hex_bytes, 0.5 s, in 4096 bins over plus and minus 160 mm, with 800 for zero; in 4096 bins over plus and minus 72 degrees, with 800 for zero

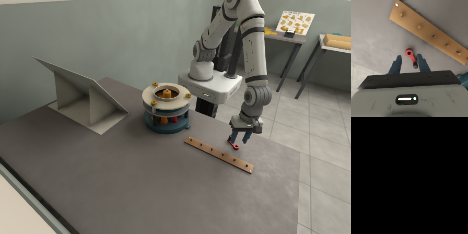R 296 525 502, -1 100 1, -100 0 -5, 42. Base. Camera 578, 3 63 77, 100 -5 0

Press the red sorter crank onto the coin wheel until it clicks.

8097EE88B8008017A09D2800800800
